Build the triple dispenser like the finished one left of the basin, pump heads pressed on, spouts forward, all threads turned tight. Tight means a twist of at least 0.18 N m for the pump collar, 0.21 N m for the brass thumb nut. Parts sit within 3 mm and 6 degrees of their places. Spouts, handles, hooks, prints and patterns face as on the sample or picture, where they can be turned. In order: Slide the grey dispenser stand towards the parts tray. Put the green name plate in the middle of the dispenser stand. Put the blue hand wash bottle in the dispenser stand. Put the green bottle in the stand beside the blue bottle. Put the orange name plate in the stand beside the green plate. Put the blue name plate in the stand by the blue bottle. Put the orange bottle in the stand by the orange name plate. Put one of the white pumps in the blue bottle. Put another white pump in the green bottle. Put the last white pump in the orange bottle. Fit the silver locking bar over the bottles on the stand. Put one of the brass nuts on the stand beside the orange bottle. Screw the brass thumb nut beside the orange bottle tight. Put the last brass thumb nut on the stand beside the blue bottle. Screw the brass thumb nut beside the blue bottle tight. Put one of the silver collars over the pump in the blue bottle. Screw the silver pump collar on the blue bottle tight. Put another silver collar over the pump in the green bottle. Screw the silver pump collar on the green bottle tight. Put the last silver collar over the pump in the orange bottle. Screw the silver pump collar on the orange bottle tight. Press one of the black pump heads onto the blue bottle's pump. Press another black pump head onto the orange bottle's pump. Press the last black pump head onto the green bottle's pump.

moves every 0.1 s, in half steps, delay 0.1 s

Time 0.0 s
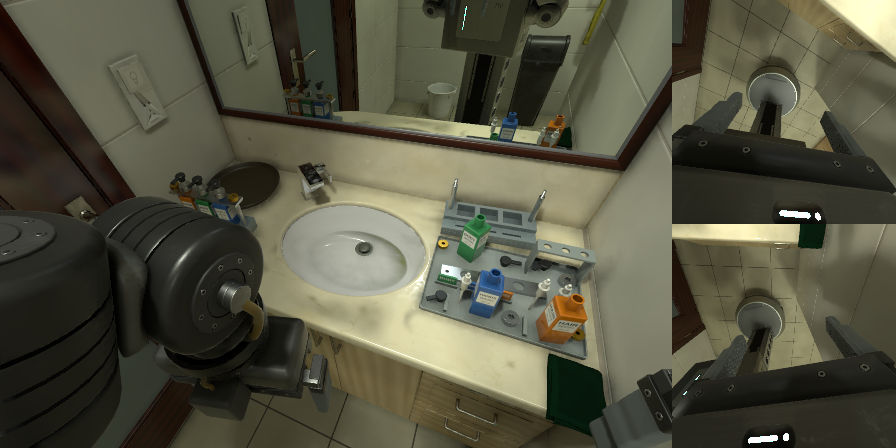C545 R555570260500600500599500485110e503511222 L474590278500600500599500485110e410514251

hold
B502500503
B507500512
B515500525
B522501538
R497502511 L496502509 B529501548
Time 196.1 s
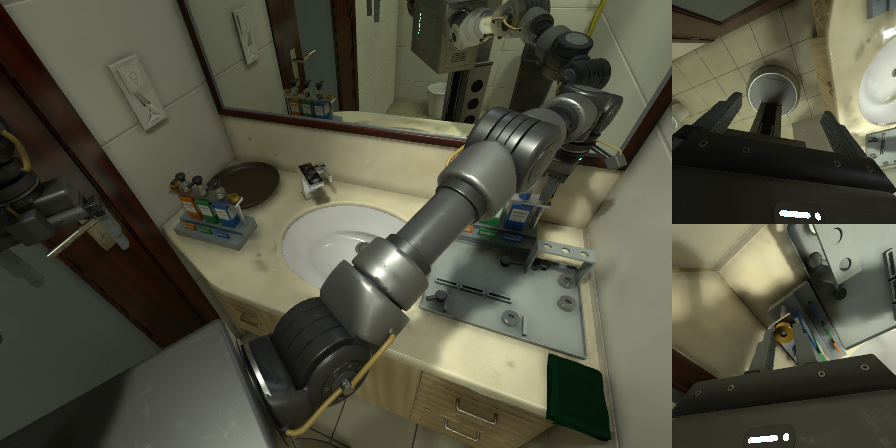C545 R617636397500600500428500430025e557568349 L394590328500600500584500554110e365514265

hold
hold
R500500500500496500510
R500500500500484500509
R500498500502446499500
R500498500502408499500
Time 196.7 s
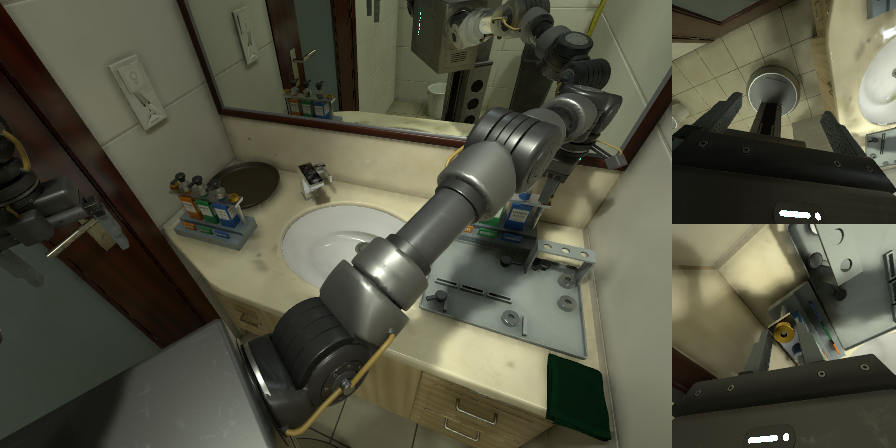C545 R617636397500600500434500425035e557568349 L394590328500600500584500554110e365514265

R499498498500386500500e504502495
R499500498500382500500
R500500500500382500500e508512498
R500500500500382500500
R499498498500380500500
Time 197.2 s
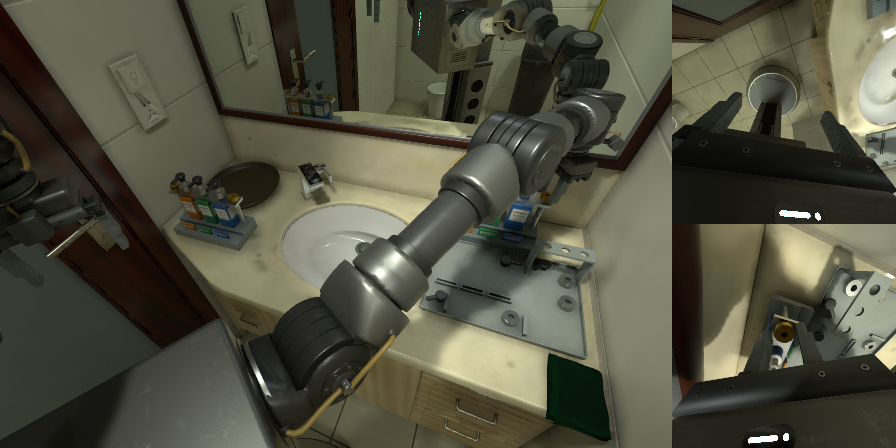C545 R617636397500600500526500403034e558569348 L394590328500600500584500554110e365514265

R499498498500388500500
R499500498498428501500
hold
hold
hold
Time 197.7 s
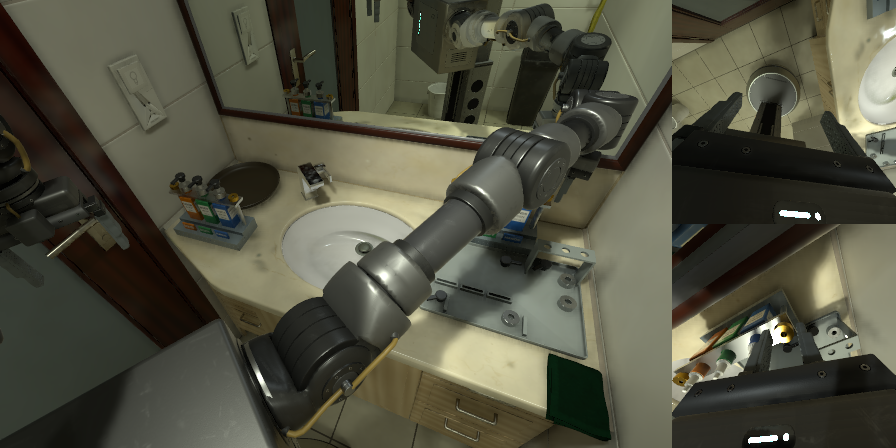C545 R617636397500600499578500438034e561574347 L394590328500600500584500554110e365514265

hold
R500498500502504499487
R500500500500514500500
R500500500500552500500
R500500500500592500500
R500500500500614500500
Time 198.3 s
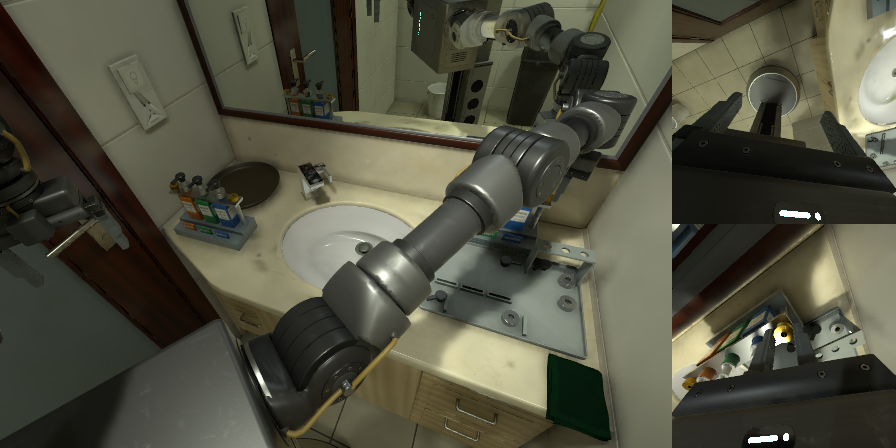C545 R617636397500600499568500427026e561573347 L394590328500600500584500554110e365514265

R500500500500618500500
R500500500500616500495
R500500500500616500500
R500500500500620500500
R500500500500610500500
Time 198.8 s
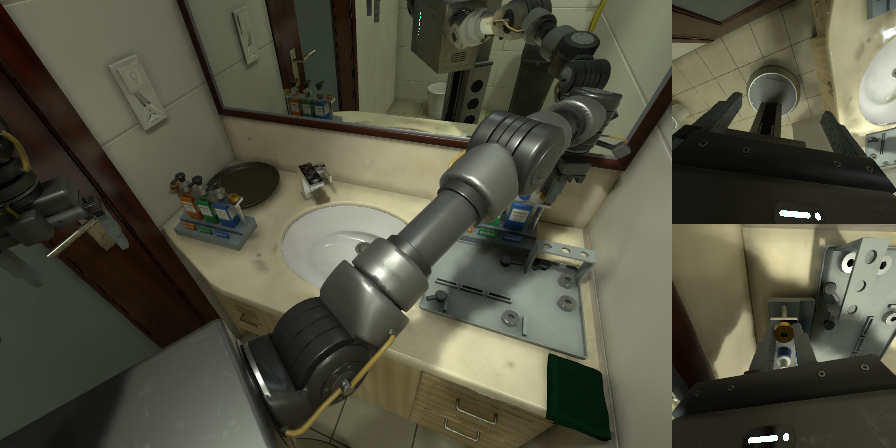C545 R617636397499600500473500404025e558568349 L394590328500600500584500554110e365514265

R500500500500572500500
R500500500500530500500
hold
hold
R500500500500496500510
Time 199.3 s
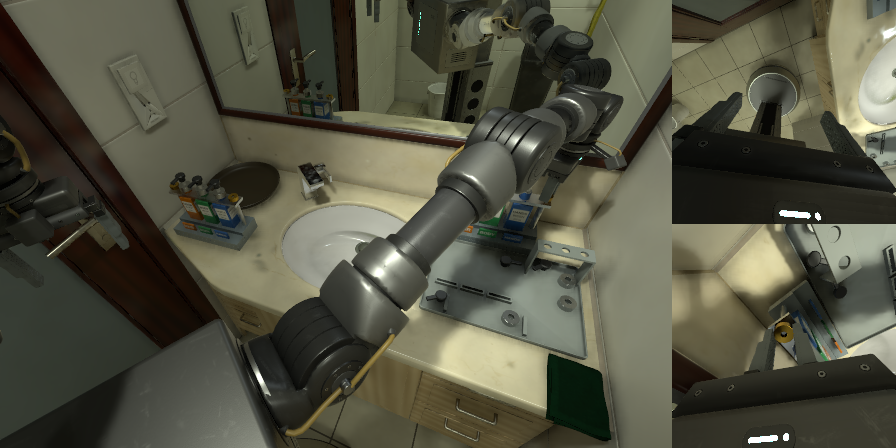C545 R617636397499600500428500431025e557568349 L394590328500600500584500554110e365514265

R500500500500484500509
R500500500500448500500
R500498500500408500500
R499498498500386500500e503500496
R499498498500382500500
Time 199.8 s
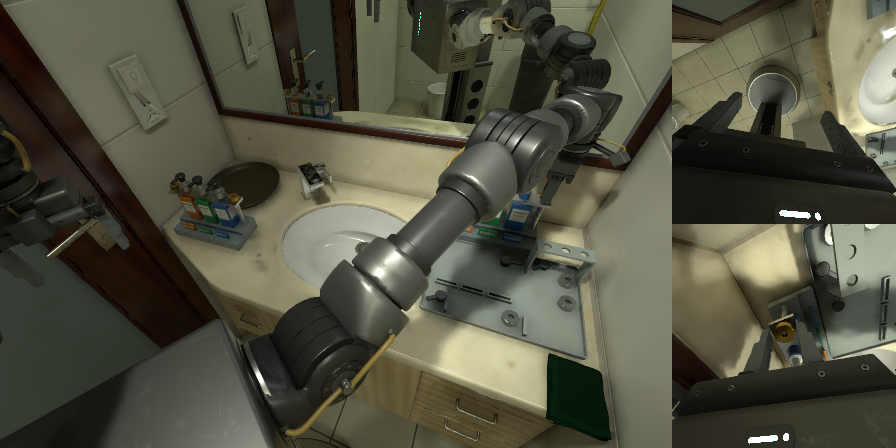C545 R617636397500600500455500411034e557568349 L394590328500600500584500554110e365514265

R497498499500382500500
R499500498500382500500
R500500500501382502500e514522492
R500500500501388502500
R500500500500426500500
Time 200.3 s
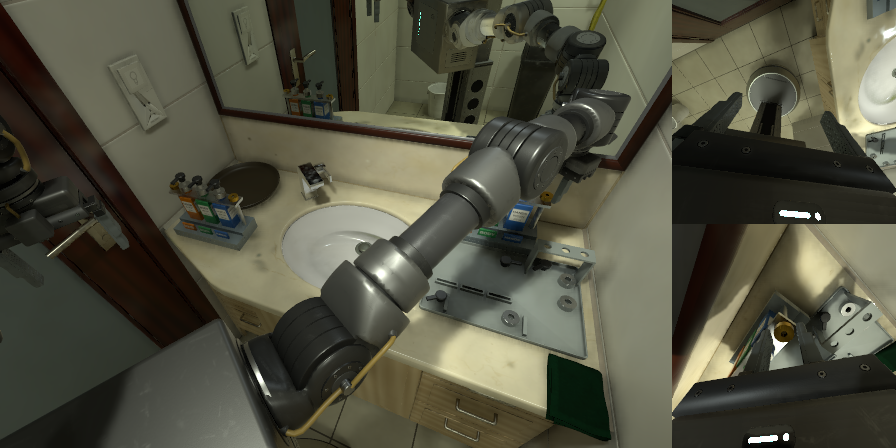C545 R617636397500600500554500416034e560571348 L394590328500600500584500554110e365514265

hold
R497498499500496500500
hold
hold
R500500500500506500487
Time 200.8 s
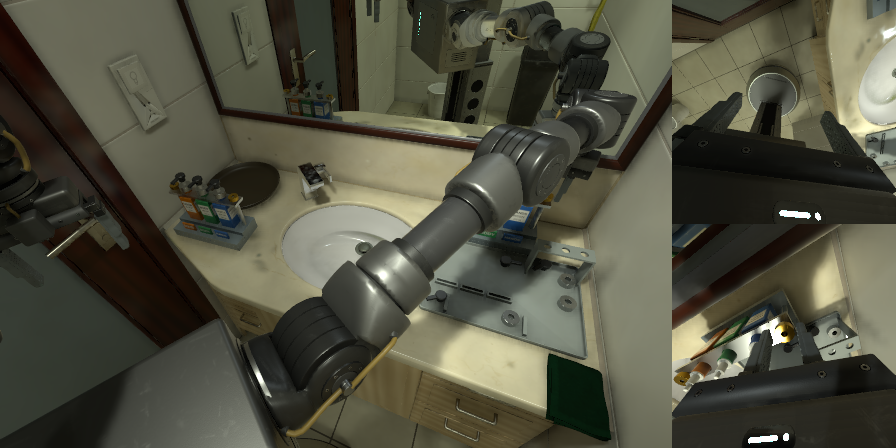C545 R617636397500600500579500438034e561573347 L394590328500600500584500554110e365514265

R500500500500516500500
R500500500500552500500
R500500500500590500500
R500500500500614500500
R500500500500620500495
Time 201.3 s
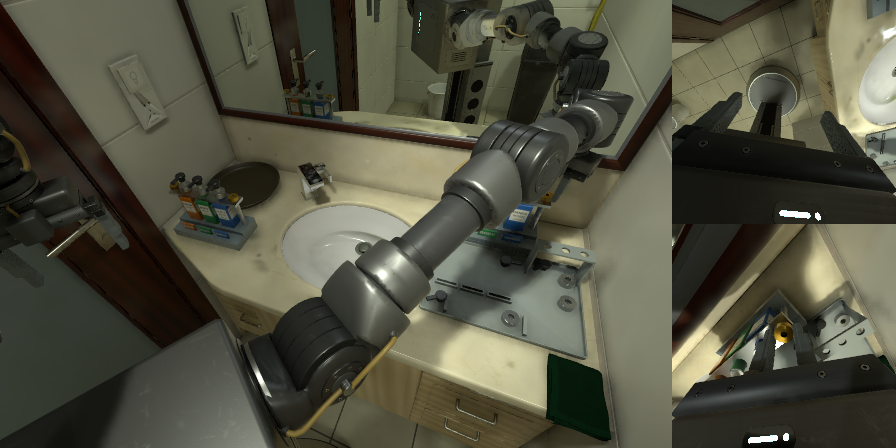C545 R617636397500600500553500416025e560571348 L394590328500600500584500554110e365514265

R500500500500620500500
R500500500500618500500
R500500500500616500500
R500500500500610500500
R500500500500574500500
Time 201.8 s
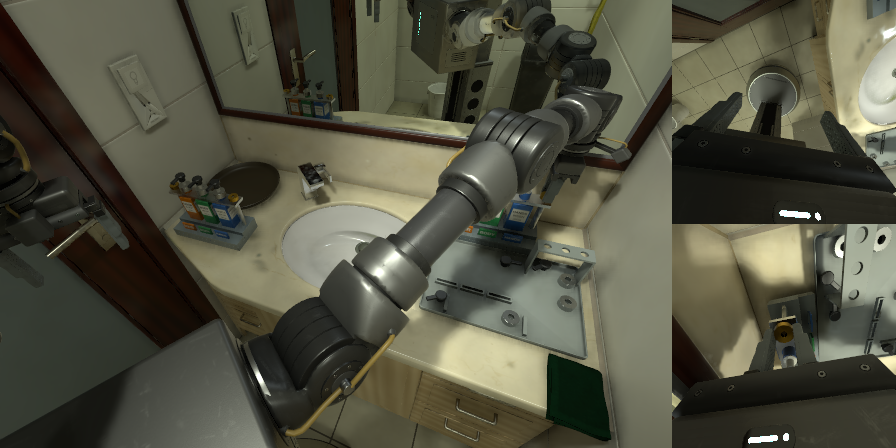C545 R617636397500600500454500411025e557568349 L394590328500600500584500554110e365514265

hold
R500500500500504500500
hold
hold
R500500500500496500510
R500500500500484500509
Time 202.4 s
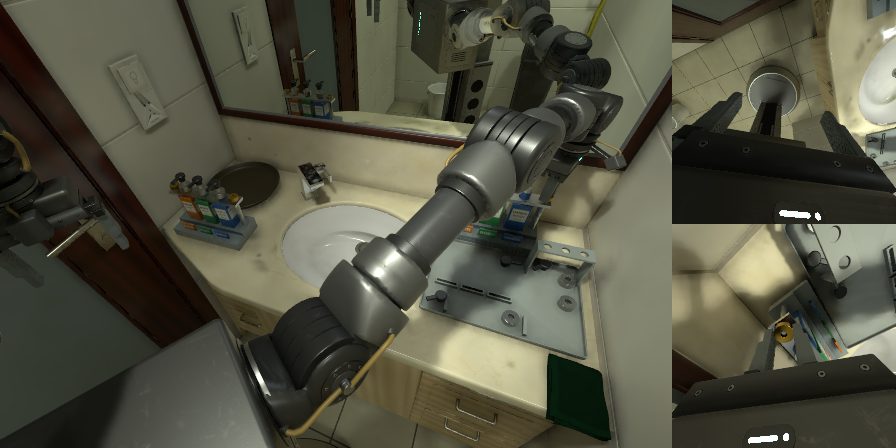C545 R617636397500600500428500431025e557568349 L394590328500600500584500554110e365514265

R500498500500446500500
R499498498500408500500
R499498498500386500500
R499498498500382500500e505506497
R500500500500382500500
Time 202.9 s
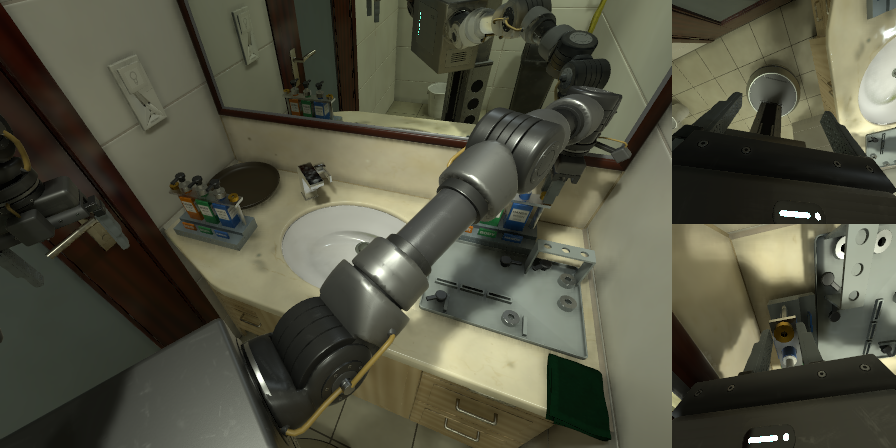C545 R617636397500600500475500403034e558568348 L394590328500600500584500554110e365514265

R498500501500382500500
R497500499500380500500
R499498498500390500500
R499500498500428500500
R500500500
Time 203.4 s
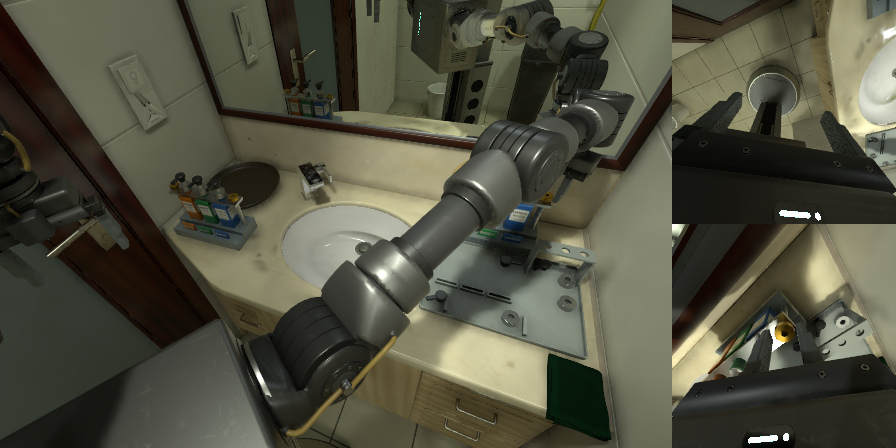C545 R617636397500600500570500428034e560572347 L394590328500600500584500554110e365514265

hold
hold
hold
R499500498500504500487
R499500498500514500500
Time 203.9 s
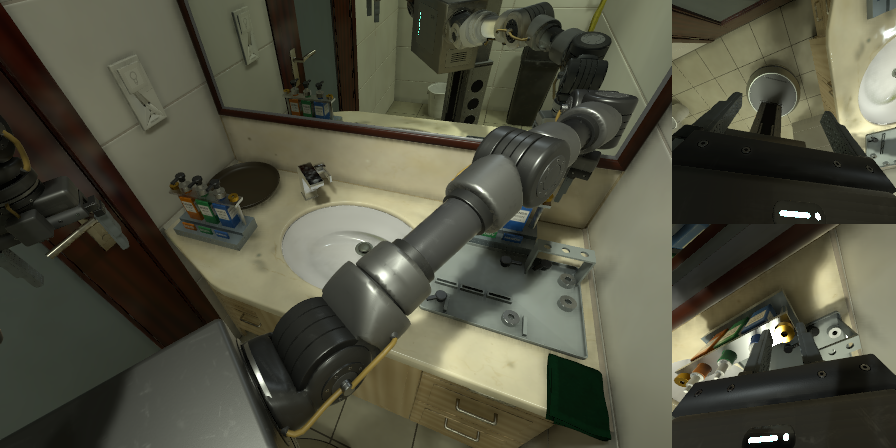C545 R617636397500600500578500437034e561574347 L394590328500600500584500554110e365514265

R500498500500552500500
R500498500501592502500
R500498500501614502500
R500498500500618500495
R500498500500620500500
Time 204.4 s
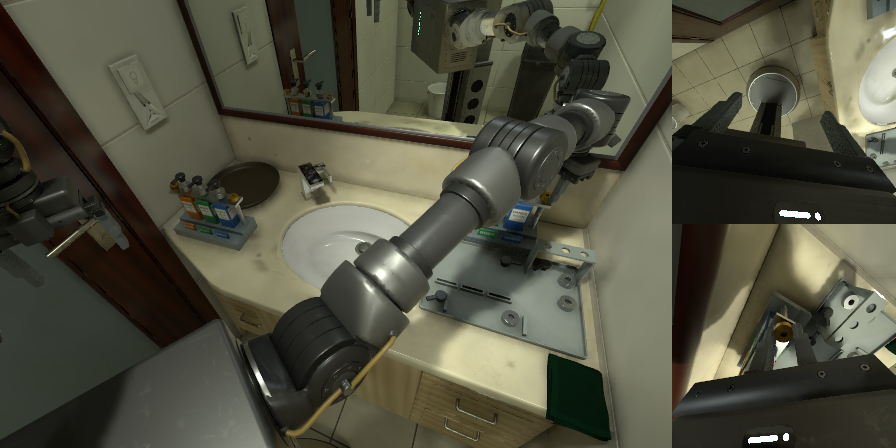C545 R617636397499600500525500403025e559570348 L394590328500600500584500554110e365514265

R500498500500618500500
R500498500500618500500
R500498500500610500500
R500498500500572500500
R499498498500530500500
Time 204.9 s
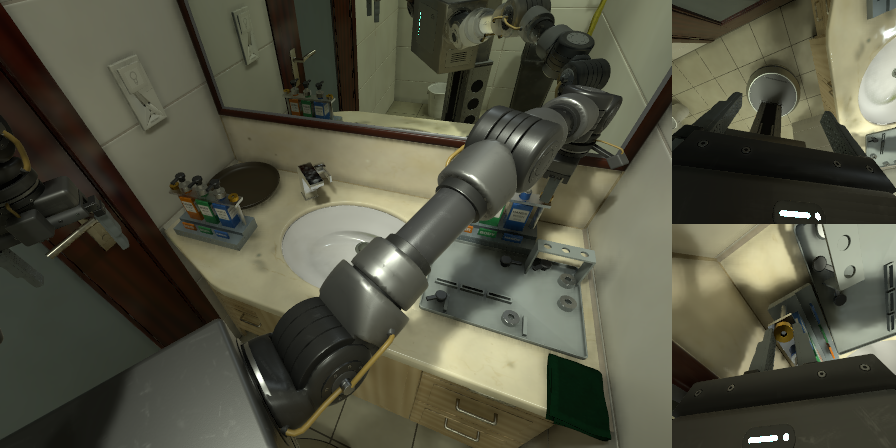C545 R617636397500600500432500427025e557567349 L394590328500600500584500554110e365514265

hold
hold
hold
R499498498500494500510
R499498498500484500509
R500498500500448500500
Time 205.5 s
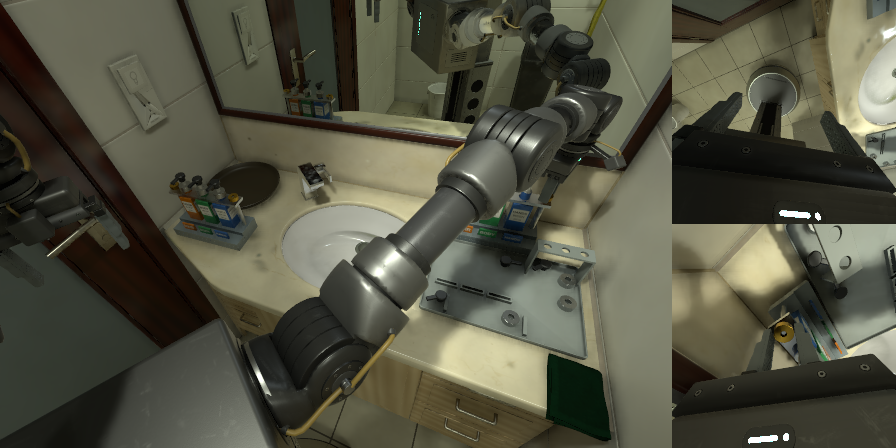C545 R617636397500600500429500429035e557567349 L394590328500600500584500554110e365514265

R500498500500408500500
R500500500500386500500e505506497
R499500498500382500500
R500500500500380500500
R499500498500380500500e511518499
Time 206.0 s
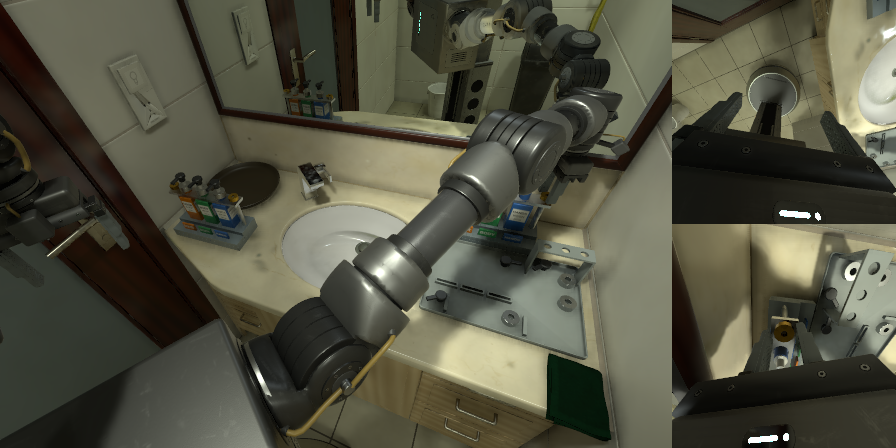C545 R617636397500600500505500400034e558568348 L394590328500600500584500554110e365514265

R499500498500380500500
R500498500500392500500
R500500500500428500500
hold
hold
